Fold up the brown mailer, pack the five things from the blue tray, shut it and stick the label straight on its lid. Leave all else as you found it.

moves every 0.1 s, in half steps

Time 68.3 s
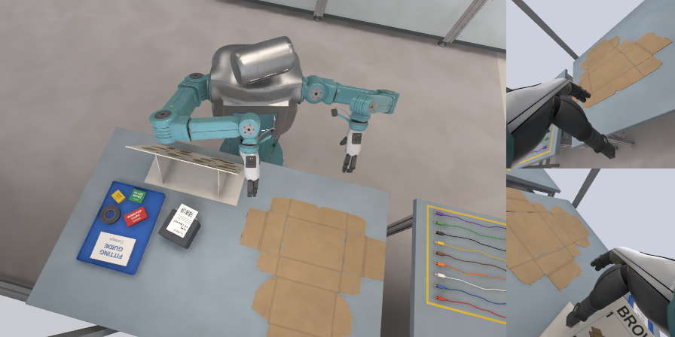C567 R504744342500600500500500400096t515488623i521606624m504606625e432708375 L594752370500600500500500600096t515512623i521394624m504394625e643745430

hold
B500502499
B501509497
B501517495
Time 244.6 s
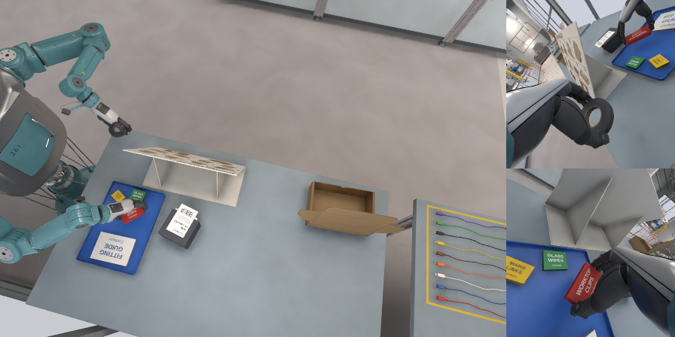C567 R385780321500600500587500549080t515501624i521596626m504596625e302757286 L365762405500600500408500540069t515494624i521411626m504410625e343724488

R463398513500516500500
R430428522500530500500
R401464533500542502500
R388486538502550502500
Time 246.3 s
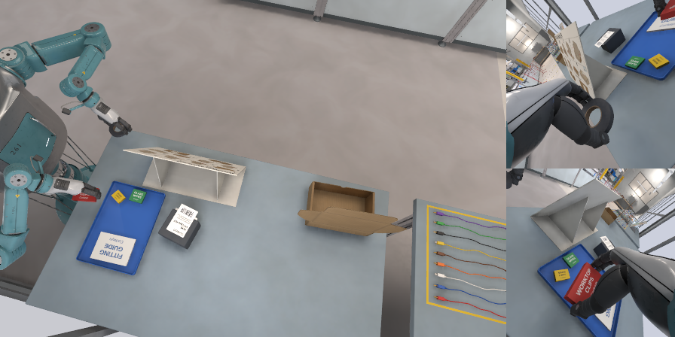C567 R347762334500600501600500492080t515501624i521596626m504596625e297754281 L365762406500600500409500541069t515494624i521411626m504410625e344724489

B497520485
B497525481
B496529477
B495534474
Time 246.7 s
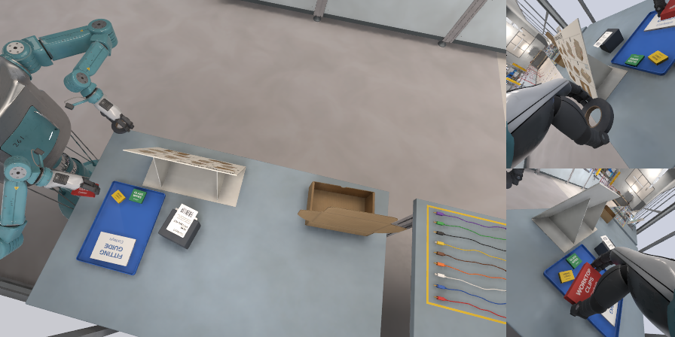C567 R345762340500600501599500487080t515501624i521596626m504596625e292754289 L367762410500600500411500546069t515494624i521411626m504410625e351724494

B495539471
B495543467
B494546464
Lt501486500 B493550462
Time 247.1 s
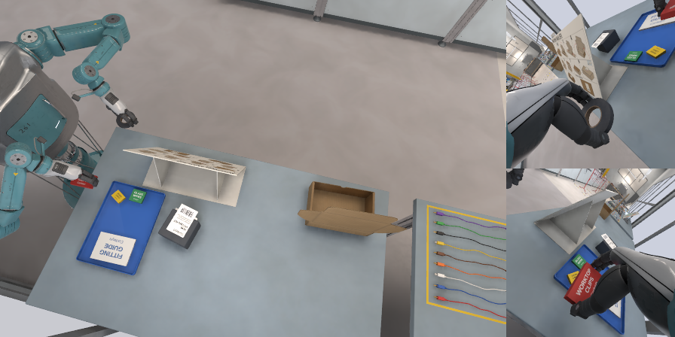C567 R342762349500600500597500477080t515501624i521596626m504596625e284754304 L371762417500600500416500555069t515494624i521411626m504410625e364724502

B493554459
B493558456
B493561454
B493563452
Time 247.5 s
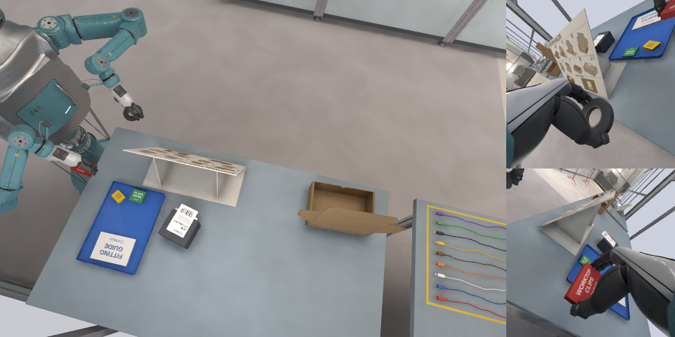C567 R340762363501600500593500464080t515501624i521596626m504596625e276754326 L377762426500600500425500566069t515494624i521411626m504410625e381724512

B493565450
B493567448
B493569447
B492571446
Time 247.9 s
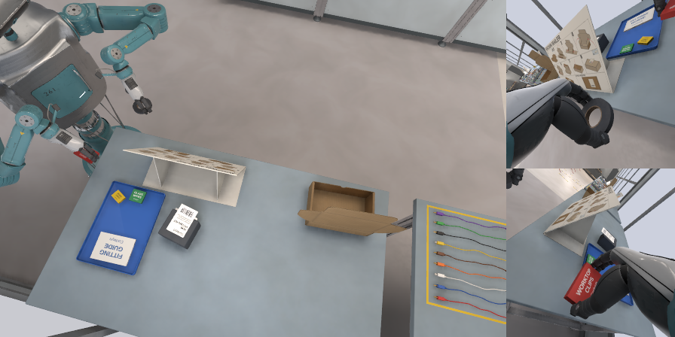C567 R339762379501600500586500450080t515501624i521596626m504596625e270754352 L386762435500600500436500577069t515494624i521411626m504410625e404724519

R500500500500500502500 B492572446
B492572445
B492572445
B492572445
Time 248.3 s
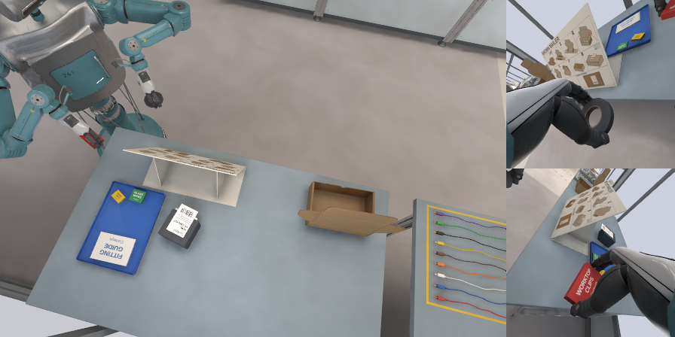C567 R341762396500600500577500436080t515501624i521596626m504596625e269754382 L397762444500600500450500587069t515494624i521411626m504410625e429724523

B492572445
B493572445
B493571446
B492569448
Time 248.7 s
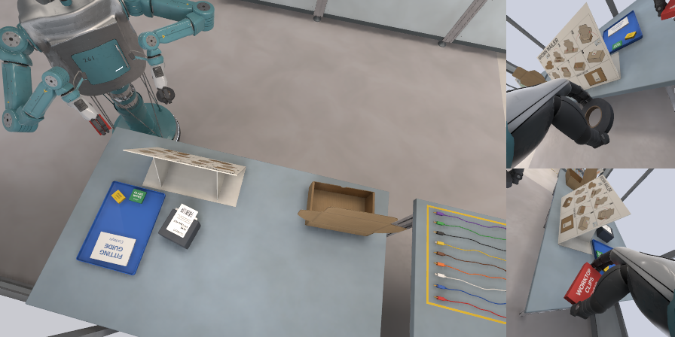C567 R346762412500600500565500424080t515501624i521596626m504596625e273754410 L410762450500600500465500594069t515494624i521411626m504410625e455724523

B492566449
B493564450
B493562452
B493560455
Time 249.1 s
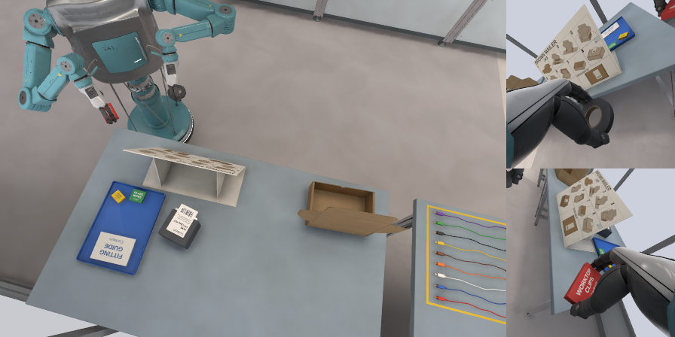C567 R353762426500600500552500415080t515501624i521596626m504596625e280754436 L422762453500600500480500598069t515494624i521411626m504410625e477724519

B493557457
B494553459
B494549462
B494546465
